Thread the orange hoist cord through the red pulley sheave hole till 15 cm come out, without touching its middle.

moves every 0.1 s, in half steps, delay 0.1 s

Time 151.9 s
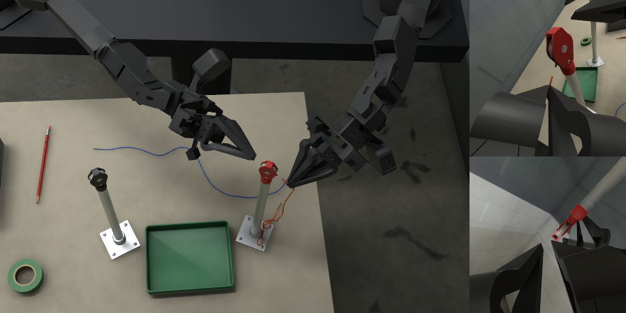C563 R518717357580484442547577543012 L534733348435546440473560575001

hold
hold
hold
hold
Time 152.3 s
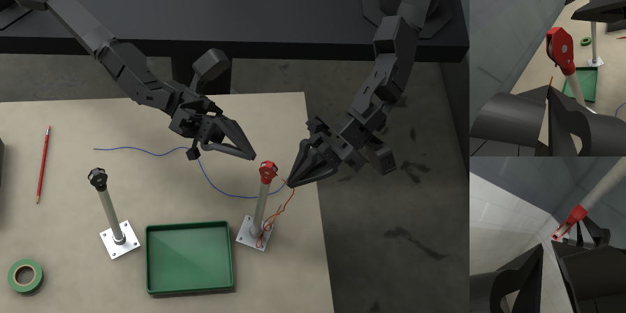C563 R518717357580484442547577543012 L534733348435546440473560575001

hold
hold
hold
hold
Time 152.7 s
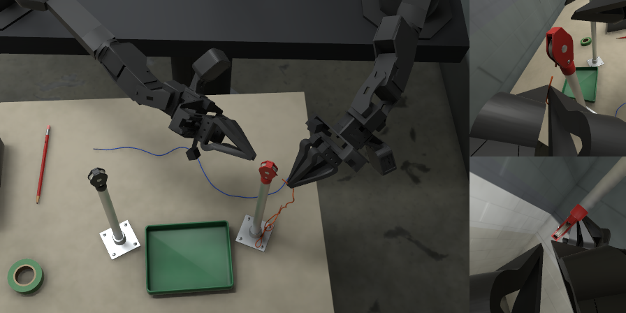C563 R518717357580484442547577543012 L534733348435546440473560575001

hold
hold
hold
hold
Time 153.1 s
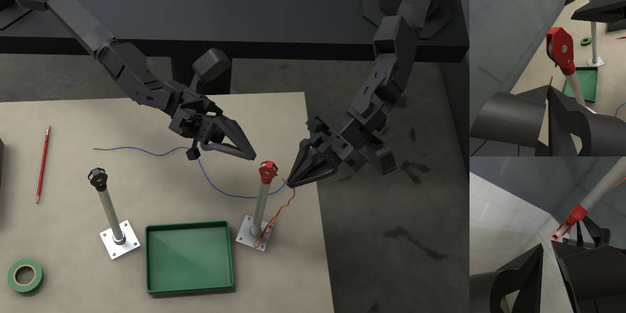C563 R518717357580484442547577543012 L534733348435546440473560575001

hold
hold
hold
hold
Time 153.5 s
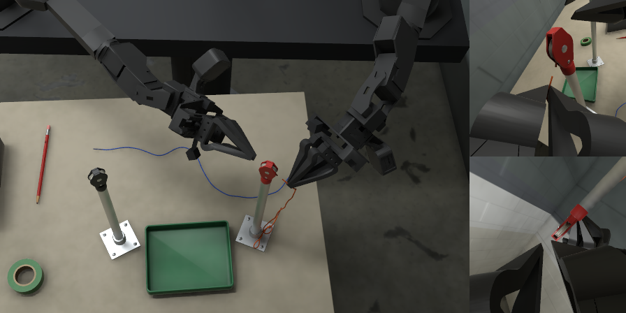C563 R518717357580484442547577543012 L534733348435546440473560575001

hold
hold
hold
hold
